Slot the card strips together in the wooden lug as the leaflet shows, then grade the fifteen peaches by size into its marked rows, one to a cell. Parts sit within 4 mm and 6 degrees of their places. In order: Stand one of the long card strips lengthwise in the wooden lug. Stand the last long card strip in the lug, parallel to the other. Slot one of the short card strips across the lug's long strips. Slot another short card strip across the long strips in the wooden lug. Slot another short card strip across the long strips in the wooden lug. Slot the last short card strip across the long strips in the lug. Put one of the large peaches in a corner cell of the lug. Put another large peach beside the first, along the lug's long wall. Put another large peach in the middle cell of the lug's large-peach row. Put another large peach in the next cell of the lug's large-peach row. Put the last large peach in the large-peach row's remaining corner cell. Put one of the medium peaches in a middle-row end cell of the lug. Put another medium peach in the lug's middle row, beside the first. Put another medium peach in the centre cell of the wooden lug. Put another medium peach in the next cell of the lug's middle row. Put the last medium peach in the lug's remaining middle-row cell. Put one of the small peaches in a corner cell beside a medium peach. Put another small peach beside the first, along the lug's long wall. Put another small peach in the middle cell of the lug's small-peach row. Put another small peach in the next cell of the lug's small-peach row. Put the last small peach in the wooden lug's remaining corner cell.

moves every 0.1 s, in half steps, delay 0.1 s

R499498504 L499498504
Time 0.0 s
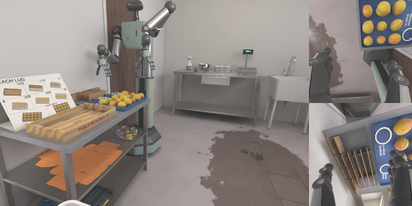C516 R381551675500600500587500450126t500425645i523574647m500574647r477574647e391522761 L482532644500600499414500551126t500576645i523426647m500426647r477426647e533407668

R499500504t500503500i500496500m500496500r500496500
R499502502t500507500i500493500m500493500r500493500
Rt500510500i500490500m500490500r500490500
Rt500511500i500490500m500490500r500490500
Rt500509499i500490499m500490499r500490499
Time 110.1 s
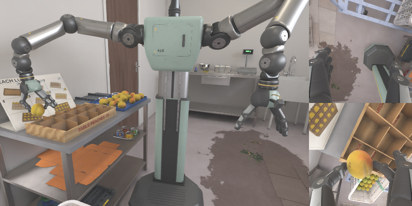C516 R350572472515599503596484522055t500462645i523579645m500534646r477584643e382464520 L598565400500600500402500519126t500576645i523426647m500426647r477426647e638441439

R502522507
R503538505
R503550503
R505552503
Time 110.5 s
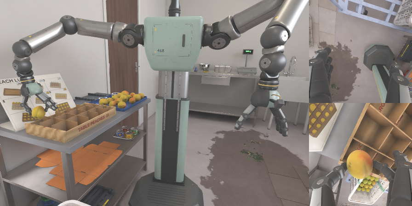C516 R350579473515599503596484522055t500462645i523579645m500534646r477584643e381467518 L598565400500600500402500519126t500576645i523426647m500426647r477426647e638441439

R507544504
R507532504
R508520502
hold
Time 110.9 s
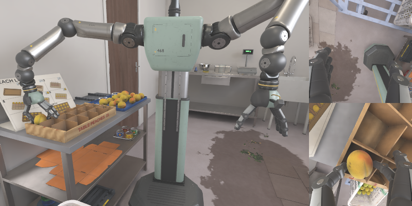C516 R351589474515599504596484522055t500462645i523579645m500534646r477584643e381470515 L598565400500600500402500519126t500576645i523426647m500426647r477426647e638441439

hold
R501496502
hold
R503498503t500510498i500499500m500485497r500504498
Rt500503499m500495499r500501499
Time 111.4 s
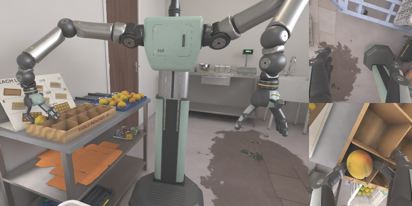C516 R351589474515599503596484522055t500462645i523579645m500534646r477584643e381470515 L598565400500600500402500519126t500576645i523426647m500426647r477426647e638441439

Rt500499500i500501500m500501500r500499500
Ri500501500r500499501
Rm500501500r500497502
Rt500499500m500502500
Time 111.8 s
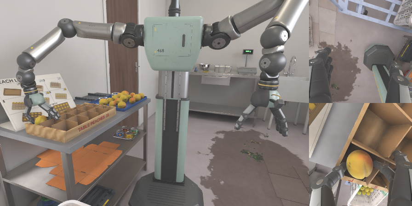C516 R351590474515599503596484522057t500460645i523579645m500535646r477584643e381470515 L598565400500600500402500519126t500576645i523426647m500426647r477426647e638441439

R502494501t500498500i500504498m500504500r500503498
R499478502
R498460501m500505500
R499442504501502502500t500494500i500505497m500506500r500505497
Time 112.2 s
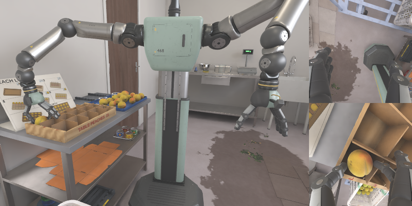C516 R351586473515599503596484522062t500459645i523583643m500538646r477586642e381469517 L598565400500600500402500519126t500576645i523426647m500426647r477426647e638441439

R503438511t500492500i500511493m500507500r500510493
R510454525t500494500i500513492r500510493e504476532
R517478538t500497500i500513491r500506495e505470526
R518490542501502498500i500510492r500504497e508464525
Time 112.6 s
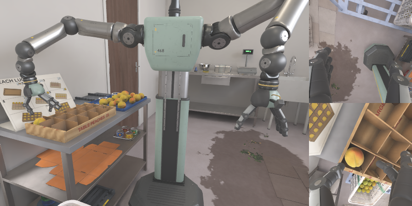C516 R352577477515599504597485521074t500453645i523596635m500545647r477595635e382464524 L598565400500600500402500519126t500576645i523426647m500426647r477426647e638441439

R526494559r500505495e512450524 L502500501
R533496579r500506495e517440529
R540496593501502498500i500504496r500504496e522438535
R546496601
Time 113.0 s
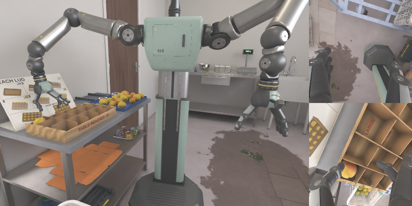C516 R359576493516599504597483520074t500453645i523598633m500545646r477599632e386451530 L598566400500600500402500519126t500576645i523426647m500426647r477426647e638441439

R546498601499502498500r500504497
R544498600499502496500
R545498603i500506494
R546498601501502498500
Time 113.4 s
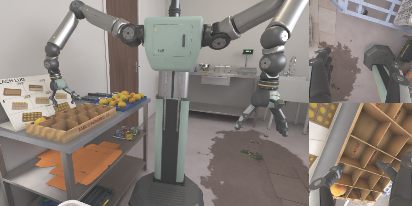C516 R369576515518598503596482519074t500453645i523598633m500545646r477602630e392441538 L598565400500600500402500519126t500576645i523426647m500426647r477426647e638442439

R546498601501502498500
R544498600i500504496
R544498600501500498500
R544498599501502496500
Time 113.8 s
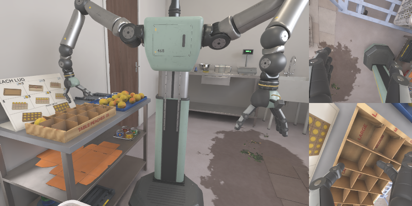C516 R379576537519598504596480518074t500453645i523599633m500545646r477603629e397435543 L598565400500600500402500519126t500576645i523426647m500426647r477426647e638442439

R544498600
R544498600501502498500
R544498600i500504496
R544498600501502498500
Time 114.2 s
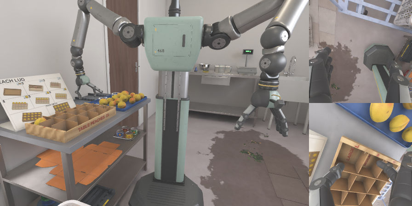C516 R388576559521598504596479517074t500453645i523598633m500545646r477603629e399433547 L598565400500600500402500519126t500576645i523426647m500426647r477426647e638442439

R544498600
R544500599501500498500
R541502594501500496500i500504496
R538504584
